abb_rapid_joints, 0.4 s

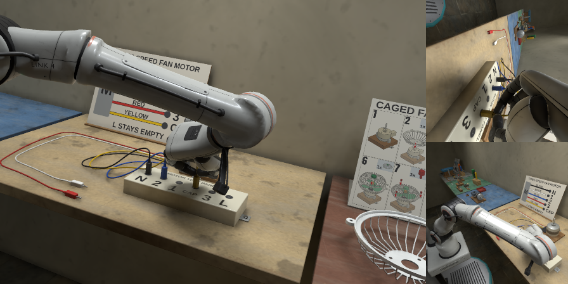R joints 59 40 65 11 119 147, 557 -430 73, 70 4 -71, -5 100 0, 0, tips 23 57 153, 26 78 159, 9 63 90, -14 59 80, -31 59 73. Torso joints 308. Base. Camera -211 -757 444, 88 35 -33, 40 -91 13
MoveAbsJ [59.3,40.0,65.0,10.8,119.4,147.5], vmax, fine, tool0;
g_MoveTo 0.0;
Set_thumb [23.1,56.7,153.2];
Set_index [26.4,78.0,158.7];
Set_middle [9.5,62.7,89.9];
Set_ring [-13.9,59.3,80.4];
Set_little [-30.9,59.2,72.9];
Set_torso [308.1];
Set_base [0.0,0.0,0.0];

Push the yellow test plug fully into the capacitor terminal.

MoveAbsJ [59.4,39.7,65.2,10.9,119.3,147.3], vmax, fine, tool0;
Set_thumb [26.4,70.6,147.4];
Set_index [29.5,60.8,147.7];
Set_middle [9.5,63.7,89.3];
Set_ring [-14.3,62.0,79.0];
Set_little [-31.0,59.3,71.8];
